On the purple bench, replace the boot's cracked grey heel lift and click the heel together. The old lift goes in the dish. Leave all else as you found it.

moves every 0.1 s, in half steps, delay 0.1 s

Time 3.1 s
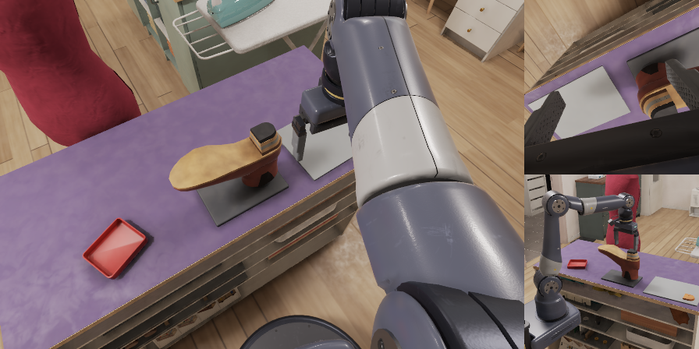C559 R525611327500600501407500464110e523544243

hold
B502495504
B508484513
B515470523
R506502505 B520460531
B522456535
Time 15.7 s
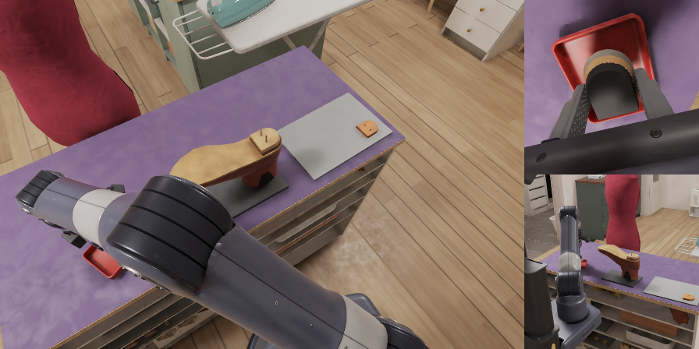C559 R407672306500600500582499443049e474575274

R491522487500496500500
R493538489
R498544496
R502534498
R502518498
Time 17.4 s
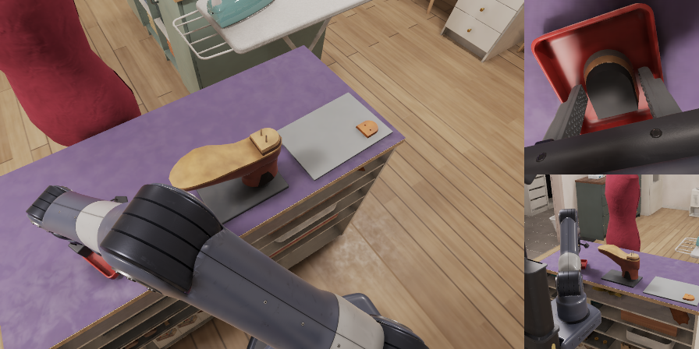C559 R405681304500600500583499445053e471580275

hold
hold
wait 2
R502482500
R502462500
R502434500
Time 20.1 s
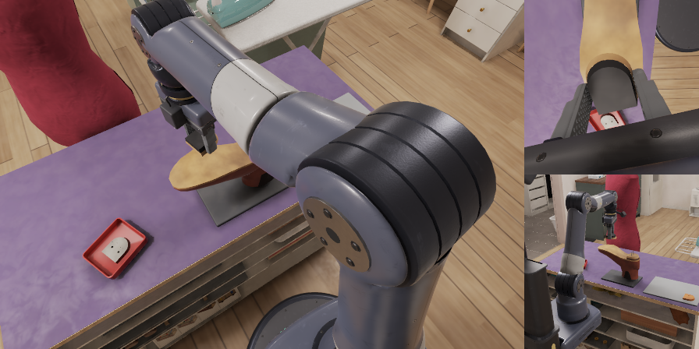C559 R470620338500600500572500431046e518548271

R597504551
R599506553500504498500
R599506553502506500500
R599508553502506500500
R599510553500506500500
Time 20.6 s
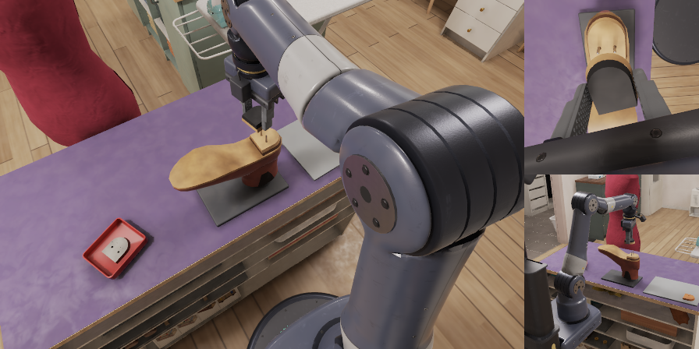C559 R496621353500600500569500428046e526548276

R597512553500506498500
R597514553
R597516551502504500500
R595518551500506500500
R595520551500506498500
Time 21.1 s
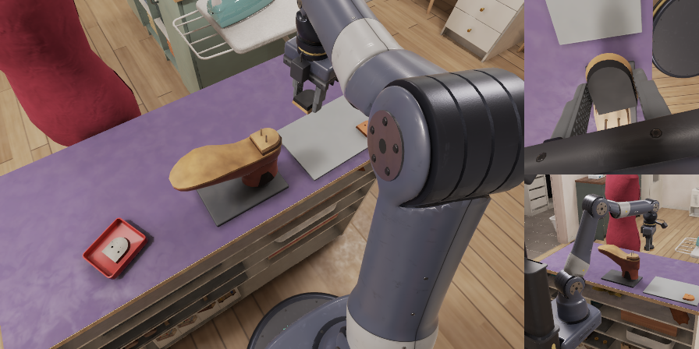C559 R523625367500600500566500425046e533552285

R595524551502506498500
R595528549502506500500
R593534549
R591542548500504500500
R585548546500506498500
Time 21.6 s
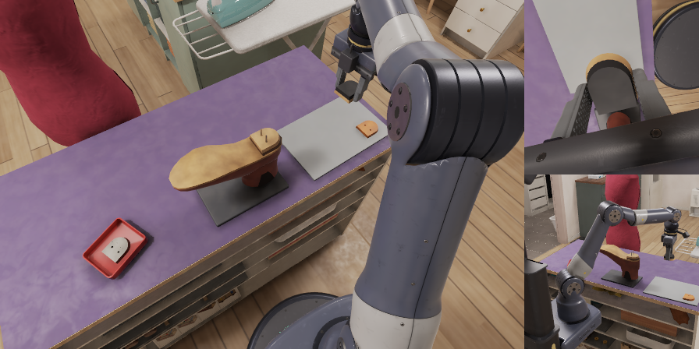C559 R549632381500600500562500421046e542560299

R578560541502506498500
R568574536502506500500
R551588528500506500500
R534598518500504498500
R519602508502504498500
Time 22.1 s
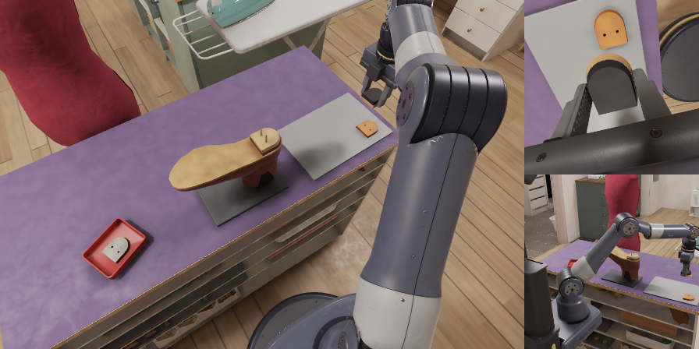C559 R569651392499600499557500418046e552574312

R510598501502506500500
R502576498
R498548498
R498520498
hold
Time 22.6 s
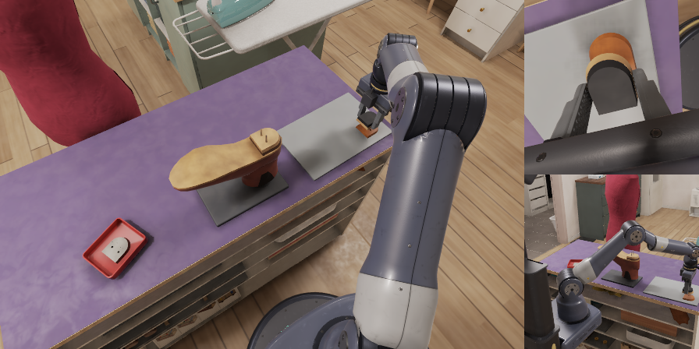C559 R572674393500600500555500416046e555582318

hold
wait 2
R498498498
R496498498
hold
hold
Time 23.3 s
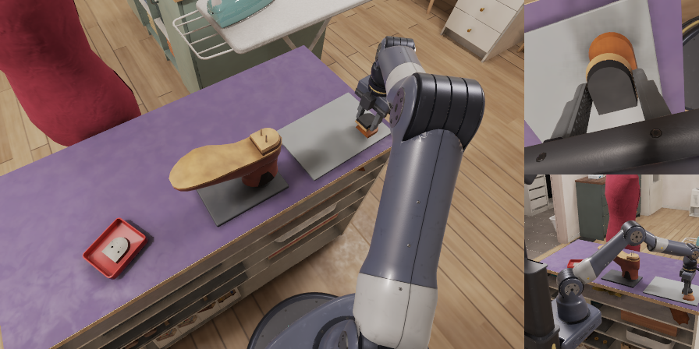C559 R571675393500600500555500416046e555582318

hold
R510510497
R520522498
R516524500
R506518499
R500510498
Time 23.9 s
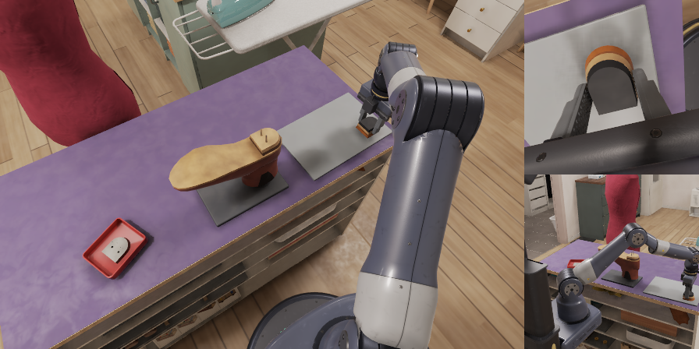C559 R574679393500600500555500416046e556584319

hold
hold
R500500498500500500514
R500500498500500500512
hold
hold
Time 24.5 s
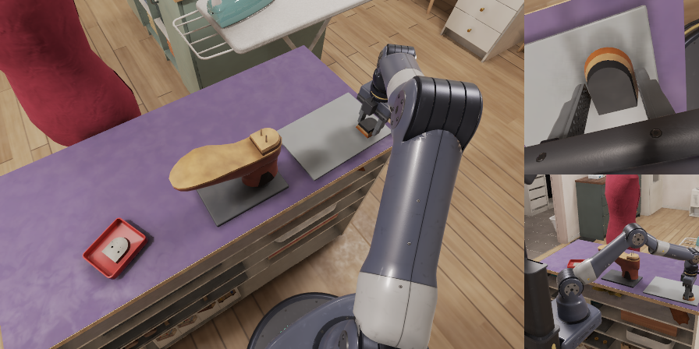C559 R574680393500600500555500416055e556585320

R500500498
R498506498
R498508498
R500504498
R500500498
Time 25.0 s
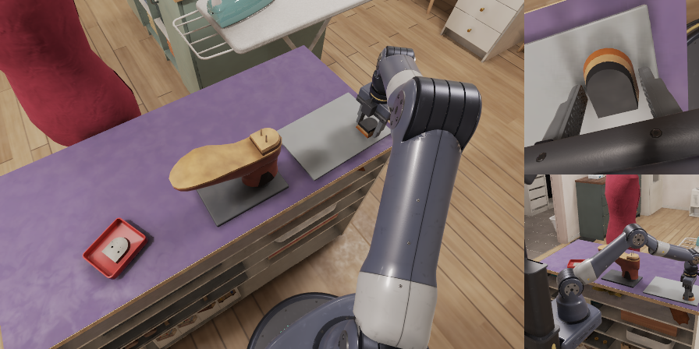C559 R574681393500600500555500416058e556585320

R500500498500500500481
hold
hold
hold
hold
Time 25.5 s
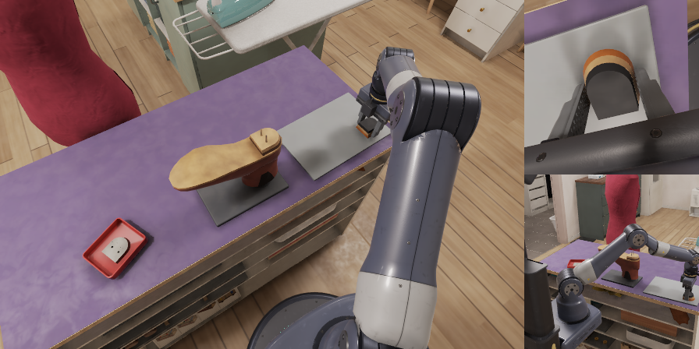C559 R574682393500600500555500416050e556586320

hold
R498484498
R494466495
R479442488
R462426478
R445420470
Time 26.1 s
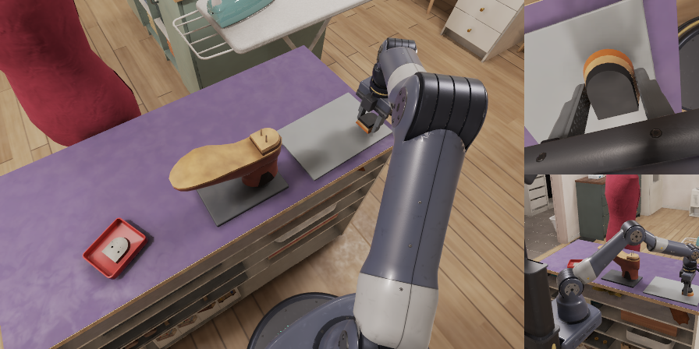C559 R571673392500600500555500416049e555581318

R434422464
R428424462500502500500
R426428462
R422430459
R422434457
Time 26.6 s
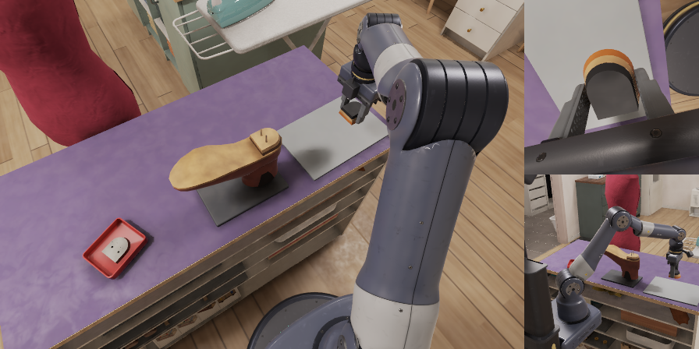C559 R552653383501600501554500416049e545565305

R420436457
R418438457498502502500
R418442457
R418444457
R414448456500500500500
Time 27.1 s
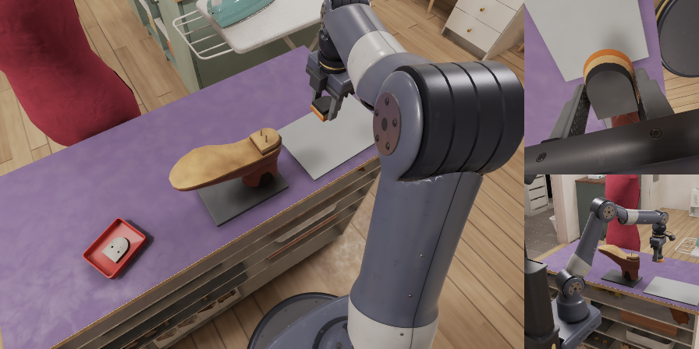C559 R530636371500600500553500415049e536555292

R412452456500502500500
R411458452
R413468452
R415490454
R422514459
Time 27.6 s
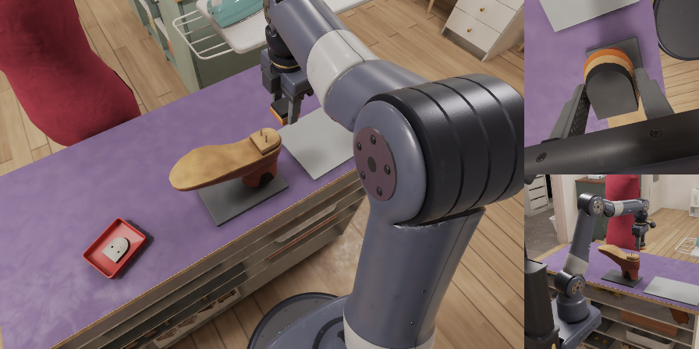C559 R506626359500600500552500415049e529550281

R451530474
R479532488
R496520496
hold
R502498500500502500500
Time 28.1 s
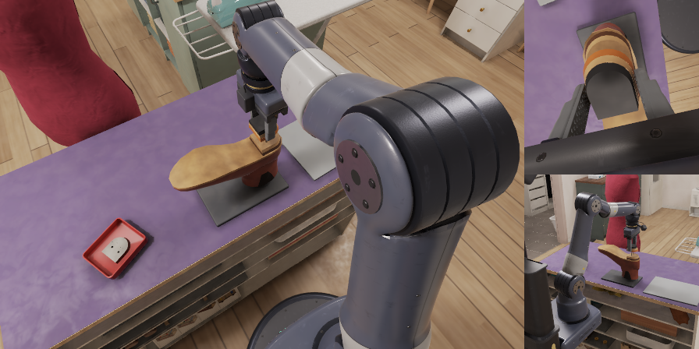C559 R496632354500600500552500415049e525550279

R502498500
hold
hold
hold
R504500498
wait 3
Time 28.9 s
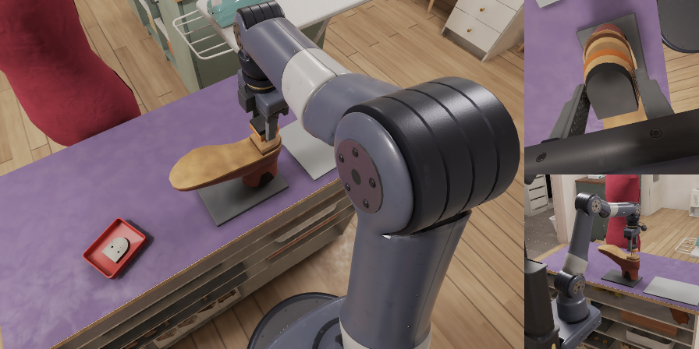C559 R497632354500600500552500414049e525550279

R502502500
R502506500
R500510500
R500512498
R500516498
R502520498
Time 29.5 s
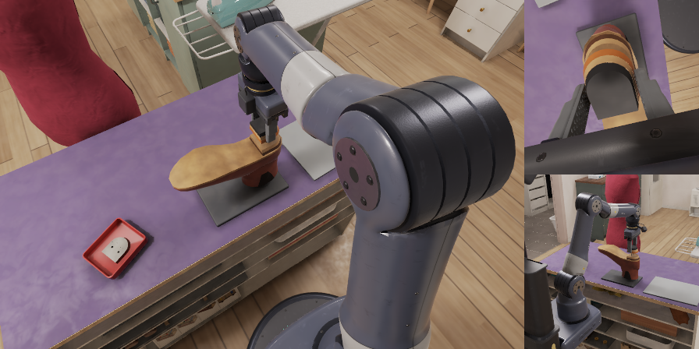C559 R496634354500600500552500414049e525550280

R502514498
hold
hold
R502504498
R502510498
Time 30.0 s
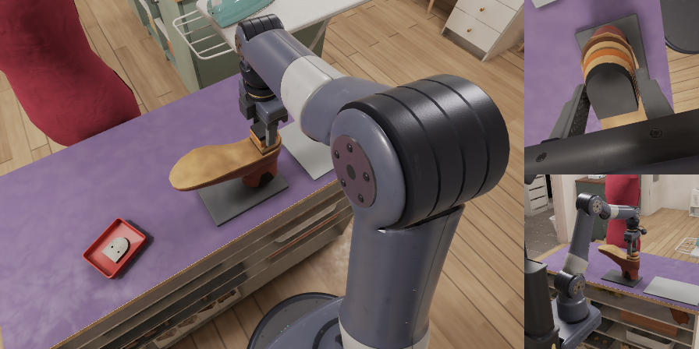C559 R497637354500600500552500414049e524550281

R502512498
R502508498
hold
R500500498
hold
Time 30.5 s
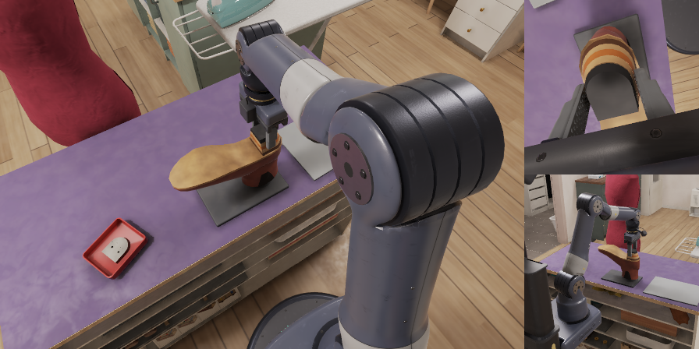C559 R496640354500600500552500414049e524551281

hold
R502500498500500500514
R502500498500500500508
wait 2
R502496500
R502480500
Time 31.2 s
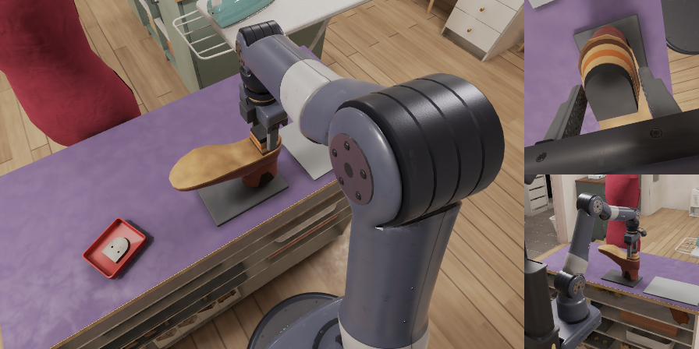C559 R497640354500600500552500414057e524551281

R502466498
R500472498
hold
hold
R502500498500500500473
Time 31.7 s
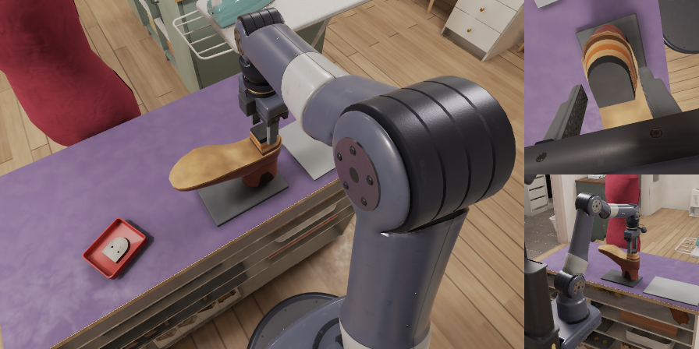C559 R497635354500600500552500414057e525550280

hold
hold
hold
hold
hold
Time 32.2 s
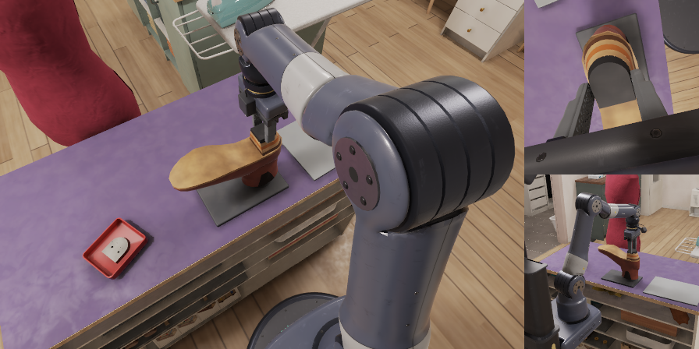C559 R497635354500600500552500414042e525550280

R502504498
R502506498
R502506498
R502506498
hold
hold
R504500498
R504496498
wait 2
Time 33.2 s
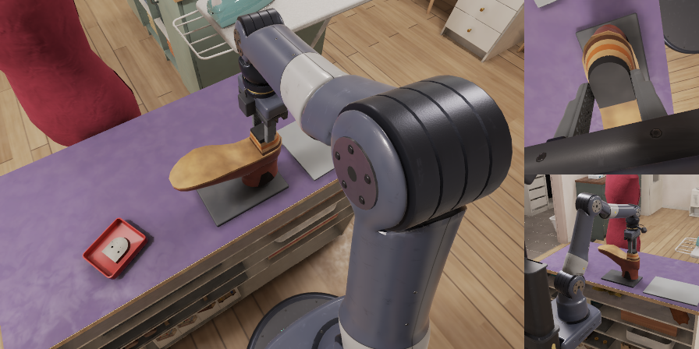C559 R496635355500600500552500414042e525550280

hold
R504498498500500500515
R504498498500500500512
hold
R500500498
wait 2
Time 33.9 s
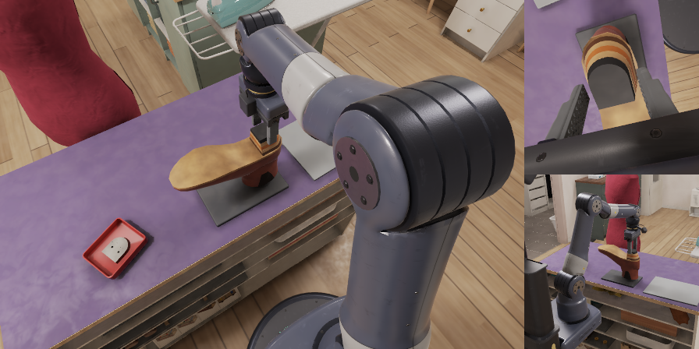C559 R497635354500600500552500414054e525550280

hold
R502478500500500500531
R502454500
R502424500
R500404498
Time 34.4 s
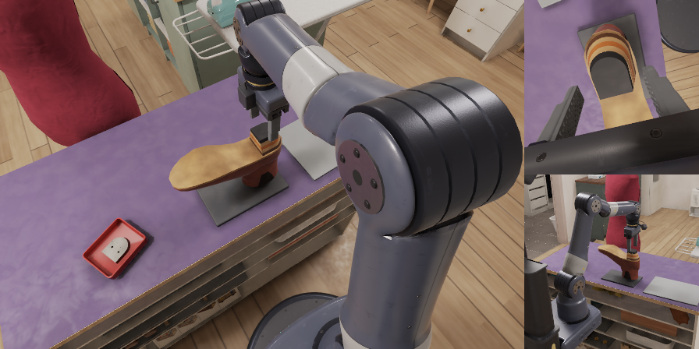C559 R497629354500600500552500414071e525549279

R500414498
R502444498
R502472500
hold
hold
